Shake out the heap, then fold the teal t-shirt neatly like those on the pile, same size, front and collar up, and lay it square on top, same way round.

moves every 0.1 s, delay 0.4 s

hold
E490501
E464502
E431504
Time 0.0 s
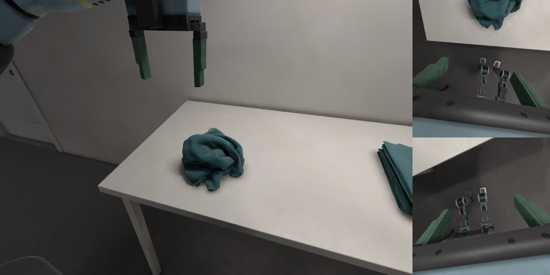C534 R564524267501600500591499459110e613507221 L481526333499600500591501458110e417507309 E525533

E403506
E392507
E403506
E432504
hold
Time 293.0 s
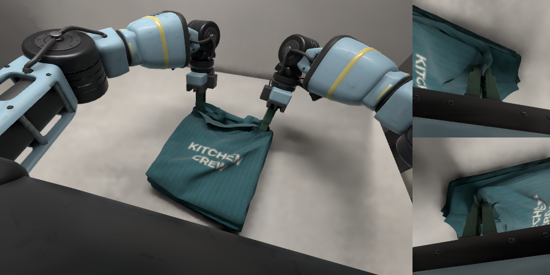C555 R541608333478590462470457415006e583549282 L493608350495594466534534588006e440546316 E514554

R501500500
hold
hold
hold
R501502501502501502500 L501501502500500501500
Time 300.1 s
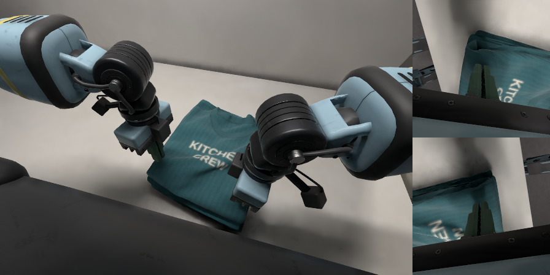C555 R516600277487599491458487410002e599534275 L469597299503599488542510590003e390534303 E514554

R500510497 L495514498e496507498
R500509497 L496512498
R500508498 L497510498
R500505499 L498506499
R500505498 L498504499
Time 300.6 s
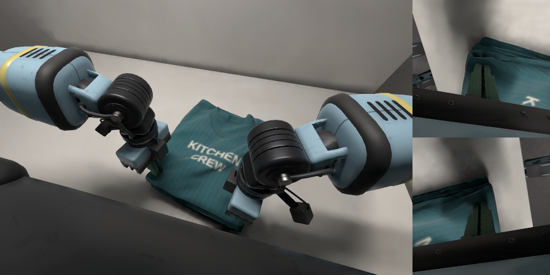C555 R514609274486598490458485410002e598540276 L466608296503599487542510590003e389540302 E514554

hold
hold
L499503500
hold
R500502499 L499500499
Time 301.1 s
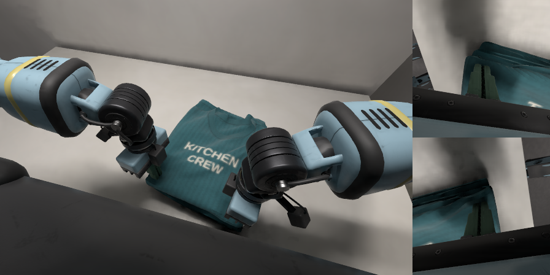C555 R514611274486599490458485410002e598541276 L465612296503599488543510590003e387541302 E514554

R500497499498500499500 L499495499
R500490500 L499488500
R500481501 L500479502
R504474502501500500500 L500473505500501499500
R510470505503500499523 L498470508501500499522
R517468508504500498500 L494468514503500499500e492484492
R525466511504500498540 L491466521504500499540e489484490
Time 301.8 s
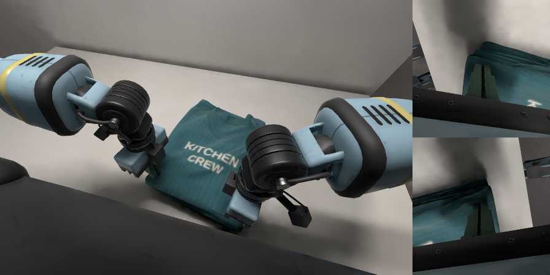C555 R514609273487599489458484411002e597540276 L465609295503599487543510590003e387540301 E514554

R532468513504500498533 L487468528503500498533e487487488
R538472514504500497528 L484472532503500498529
R541477514504500497500 L482477533503500499500
R540482514505501497500 L481482532503500499500
R529490509e518494479 L486490523
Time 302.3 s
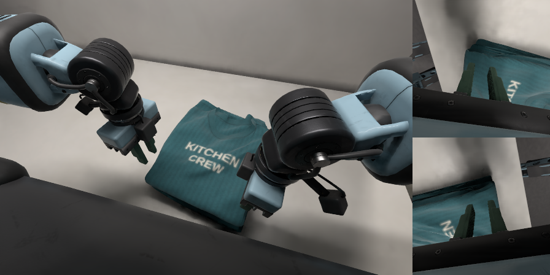C555 R522593277489599494458490410032e604530271 L463593302505599491543506590031e383533298 E514554

R513496504502500499500 L494496510501500500500
hold
R499500500
hold
hold
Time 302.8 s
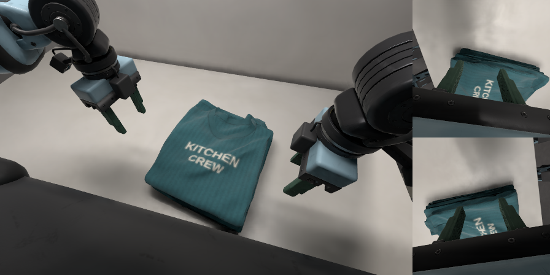C555 R541581284493600502457499410060e618524257 L454581317508600495543501590060e377530292 E514554

B498500500
B490500500
B477500500
R499499497500500500500 B462500500
B450500501
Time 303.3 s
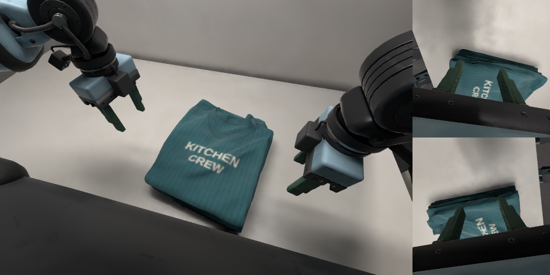C555 R542581284493600503457500410060e619524257 L453580317507600496543501590060e377530292 E514554

B443500501
B442500501
B446500500
B455500500
B467500500
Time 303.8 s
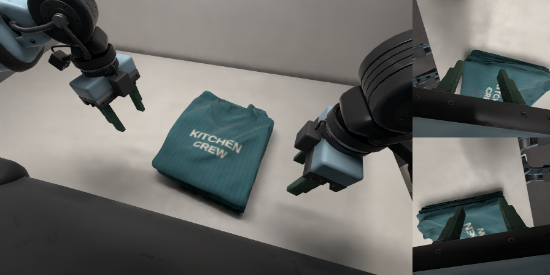C555 R542581283493600502457499410060e617524253 L453581317507600495543501590060e376530288 E514554

B482500501
hold
hold
hold
hold
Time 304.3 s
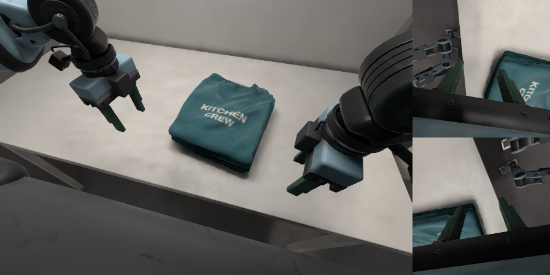C554 R542581284493600503457500410060e618524256 L453580318507600496543500590060e377530291 E514554

hold
hold
hold
hold
hold
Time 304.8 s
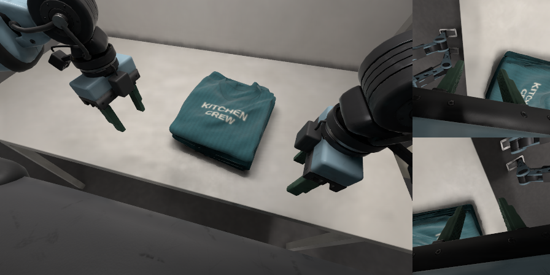C555 R542581284493600503457499410060e618524257 L453581317507600496543501590060e377530292 E514554

hold
hold
hold
hold
hold
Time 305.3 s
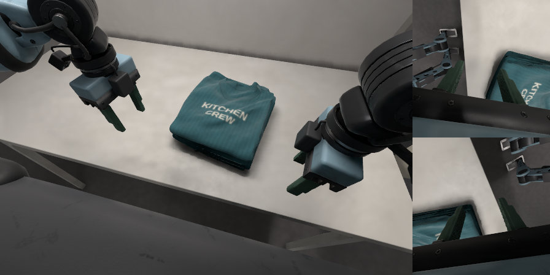C555 R542581284493600503457499410060e618524257 L453580317507600496543501590060e377530292 E514554

hold
hold
hold
hold
hold
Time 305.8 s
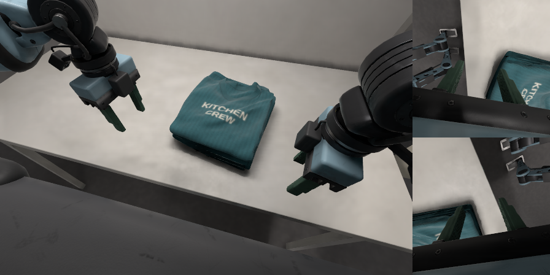C555 R542581284493600503457499410060e618524257 L453580317507600496543501590060e377530292 E514554

hold
hold
hold
hold
hold
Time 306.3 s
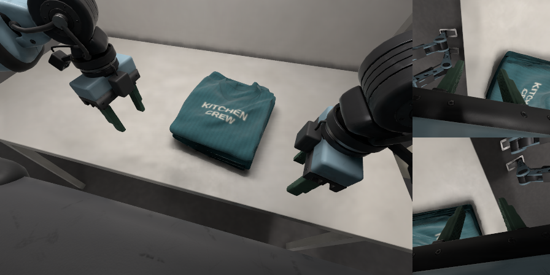C555 R542581284493600503457499410060e618524257 L453581317507600496543501590060e377530292 E514554

done
